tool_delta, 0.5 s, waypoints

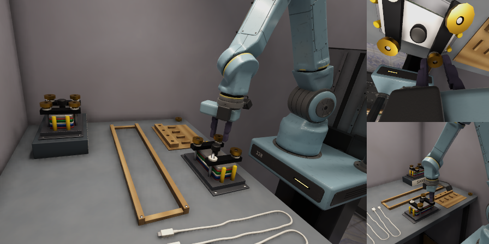R 140 230 545, 0 100 0, -84 0 55, 27. Camera 318, 4 34 94, 99 -11 0

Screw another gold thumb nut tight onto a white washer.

R513508500500500627491
